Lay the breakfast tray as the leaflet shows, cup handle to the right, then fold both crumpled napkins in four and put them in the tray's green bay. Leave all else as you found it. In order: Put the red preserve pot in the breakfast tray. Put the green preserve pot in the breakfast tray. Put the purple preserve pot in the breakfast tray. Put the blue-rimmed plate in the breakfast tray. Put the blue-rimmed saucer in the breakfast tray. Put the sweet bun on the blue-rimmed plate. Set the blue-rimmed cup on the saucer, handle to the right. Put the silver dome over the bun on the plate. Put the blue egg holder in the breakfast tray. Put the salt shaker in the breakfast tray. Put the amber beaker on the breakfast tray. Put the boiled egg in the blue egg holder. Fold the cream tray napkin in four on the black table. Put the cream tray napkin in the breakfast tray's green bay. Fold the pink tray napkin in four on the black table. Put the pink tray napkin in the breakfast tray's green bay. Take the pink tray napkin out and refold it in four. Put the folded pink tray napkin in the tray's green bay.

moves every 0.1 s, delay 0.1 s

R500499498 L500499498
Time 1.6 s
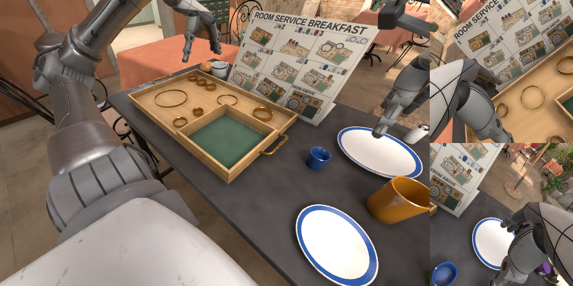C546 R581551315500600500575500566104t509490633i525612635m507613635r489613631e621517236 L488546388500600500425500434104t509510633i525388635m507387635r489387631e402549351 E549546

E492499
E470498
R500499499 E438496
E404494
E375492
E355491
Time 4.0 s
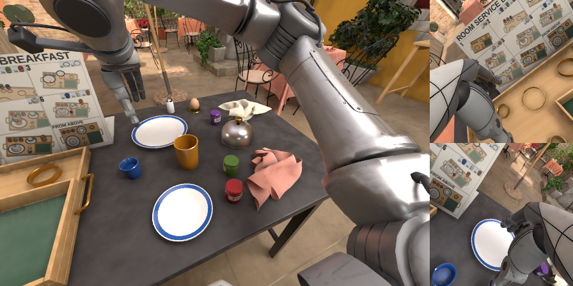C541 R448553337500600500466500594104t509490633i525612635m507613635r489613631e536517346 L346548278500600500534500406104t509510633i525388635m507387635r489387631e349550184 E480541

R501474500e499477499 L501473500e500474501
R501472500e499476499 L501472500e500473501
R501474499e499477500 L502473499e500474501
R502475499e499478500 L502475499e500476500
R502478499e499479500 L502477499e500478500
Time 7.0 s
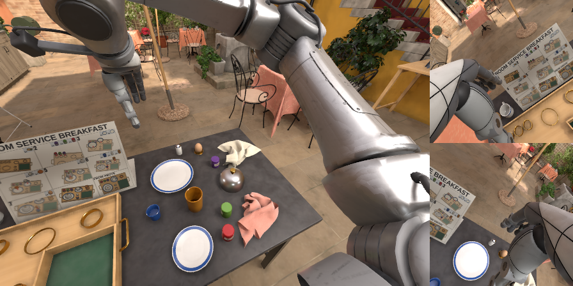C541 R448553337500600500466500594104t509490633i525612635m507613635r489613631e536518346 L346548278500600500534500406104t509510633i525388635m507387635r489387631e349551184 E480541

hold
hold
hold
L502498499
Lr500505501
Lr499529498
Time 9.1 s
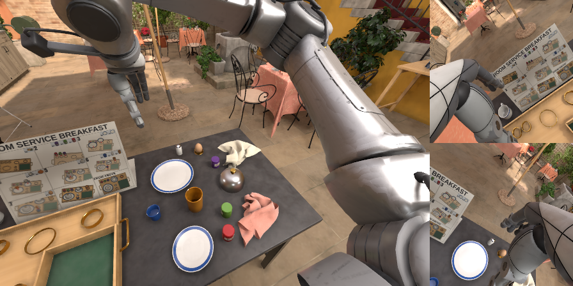C541 R453554340500600500467500594104t509490633i525612635m507613635r489613631e542516346 L350553282500600500533499405083t511498634i526400637m506398635r489457571e347555189 E480541

R530507517 L527528528501504501500t501497500i500503499m500505500
R532507518500502500500 L529530530501504500500t501497500i500503499m500505500
R533507518500502500500 L530531530501503500500i500503500
R533507517500503500500 L529530530501503500500i500504500e496494520
R533507518 L530530530501504500500t500496500i500502500m500502500e493508528
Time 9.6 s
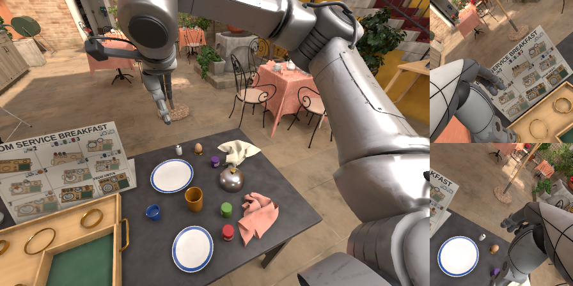C541 R466558348499600500470500595104t509490633i525612635m507613635r489613631e559520347 L362567296499600499527499404072t512492634i526403635m506406635r489457571e346549193 E480541

R532507518500502499500 L532530530502504499500t500499500i500499500m501500500e493519535
R532507518500502499500 L534530528501504499500i500501500e494528540
R532507518500502500500 L537528526501504500500i500502500m500499500
R532507518500502500500 L540527524501504500500t500501500
R533508517500502500500 L542525522501504500500
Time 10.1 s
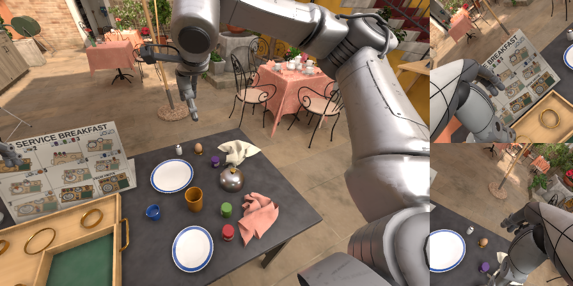C542 R482562358500600500473500596104t509490633i525612635m507613635r489613631e577524344 L379582310500600499521499402069t512491634i525406636m507406635r489457571e344561213 E480541

R533507517500503500500 L543524520501505500500
R533507517 L545522517501507500500
R533508517500502500500 L546521515501510500500
R533508516500502500500 L547520514500513500500
R533509516500503500500e527511489 L547519512500513500500
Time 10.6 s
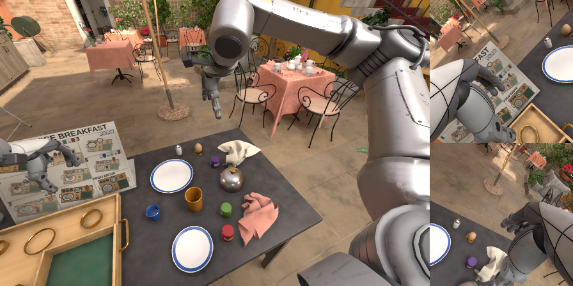C542 R500567368500600500477500597104t509490633i525612635m507613635r489613631e592528339 L403595321499600500506500400069t512491634i525406635m507406635r489457571e347576234 E480541

R533509515500503500500e527511488 L549517510500512499500
R533509515e526511487 L550516508501512499500
R533509514501502500500e525507485 L550515507501512500500
R533509514501503500500 L550514506500512500500
R533509513500503500500 L550513505500511499500
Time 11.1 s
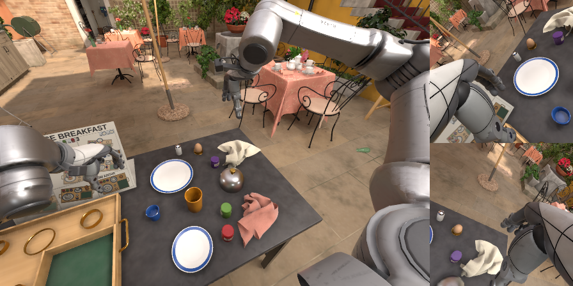C542 R515571375500600500481500598104t509490633i525612635m507613635r489613631e606532331 L426603325499600500486500401069t512491634i525406635m507406635r489457571e356586253 E480541

R533510512500504500500 L550513504500511499500
R533510511500504500500 L550514503500511499500
R533510511501504500500 L550513502501512500500
R533511510500504500500 L550513501501513500500
R533511509500504500500 L550513499500513499500
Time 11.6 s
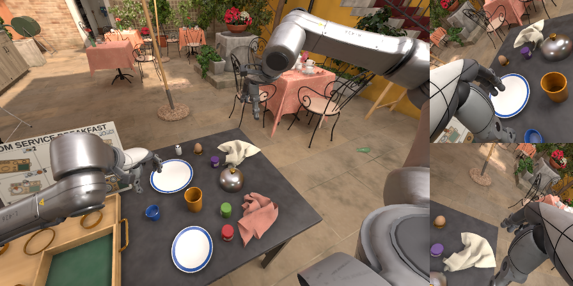C542 R532577382500600500488500599104t509490633i525612635m507613635r489613631e617533321 L451610327499600500466500406069t512491634i525406635m507406635r489457571e370594270 E480541

R533511508500504500500 L550513496500513499500
R533512508501504500500 L549514493500512499500
R533512506501504500500 L548513490501510499500
R533512505500504500500 L547514486500507499500
R533512505500505500500 L546514481500505500500
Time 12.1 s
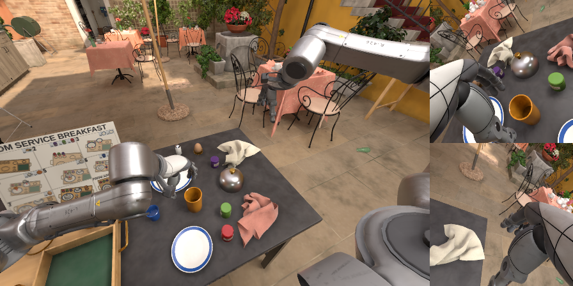C542 R551584387499600500495500600104t509490633i525612635m507613635r489613631e625533312 L479618324500600500447500415069t512491634i525406635m507406635r489457571e387602281 E480541

R533513505500505500500 L545514476500505500500
R533513505500504500500 L542513472501506499500
R533513504500504500500 L540513469500506499500
R533512504501504499500 L538515468500506499500
R533512505501505499500 L536519469500507500500
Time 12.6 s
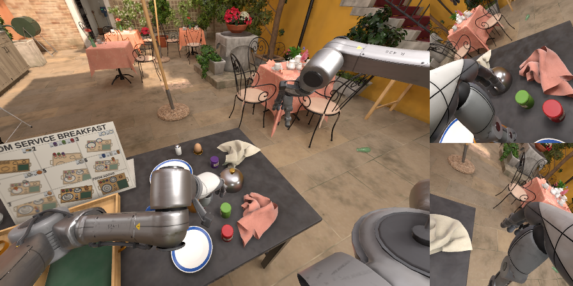C542 R568592390500600500503500600104t509490633i525612635m507613635r489613631e630531303 L501626311500600500439500421069t512491634i525406635m507406635r489457571e404610286 E480541

R530512504500504500500 L526525477500505500500
R526510504500504500500 L514531487
R519507502 L503529495
R512504501501502500500 L499522498
R507502500 L499512499
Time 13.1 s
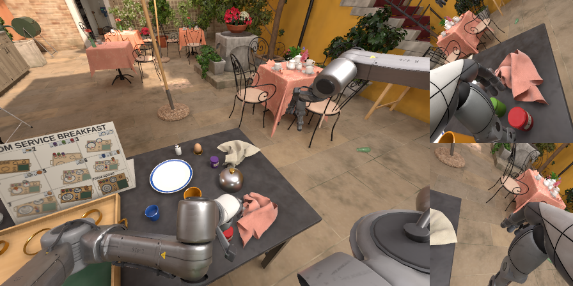C542 R580597392500600500508500600104t509490633i525612635m507613635r489613631e631530299 L508639305499600500436500423069t512491634i525406635m507406635r489457571e408618281 E480541

hold
hold
hold
hold
hold
R498498498 L499499499
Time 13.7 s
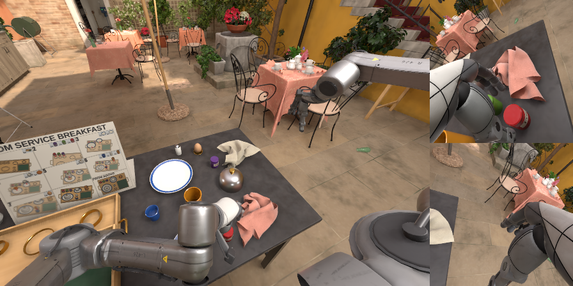C542 R581597393499600500509500600104t509490633i525612635m507613635r489613631e632530299 L509641304500600500436500424069t512491634i525406635m507406635r489457571e408619280 E480541

R498497497 L498498498
hold
hold
hold
L500503499
L500507499
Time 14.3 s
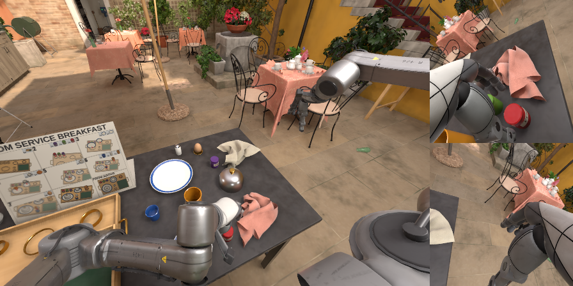C542 R581597392499600500509500600104t509490633i525612635m507613635r489613631e632530299 L508641304500600500436500423069t512491634i525406635m507406635r489457571e408619280 E480541

L499513499
L499517499e495503494
L499520499
L499519499
L499515498
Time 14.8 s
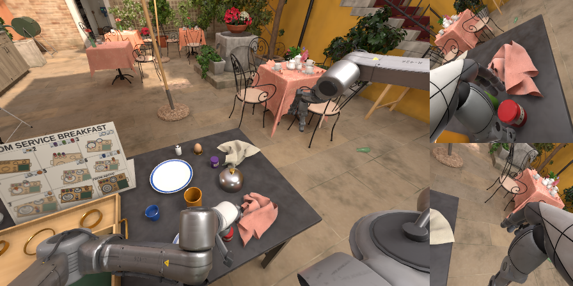C542 R581597392499600500509500600104t509490633i525612635m507613635r489613631e632530299 L508650305500600500436500424069t512491634i525406635m507406635r489457571e406622277 E480541

L499510499
L499505499
hold
hold
hold
